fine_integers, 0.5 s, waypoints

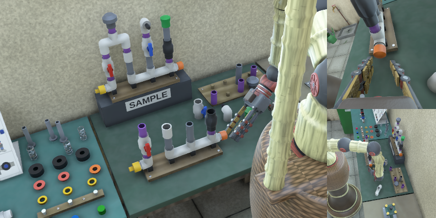R 443 38 41, -20 76 -62, 97 4 -26, 45. Base. Camera -493 565 1087, 73 -21 -65, -34 -94 -9
44280,3768,4086,-16857,-15566,-5237,4487,0,0,0

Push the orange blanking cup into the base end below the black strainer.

44442,3213,4014,-16919,-15604,-5179,488,3,17,1
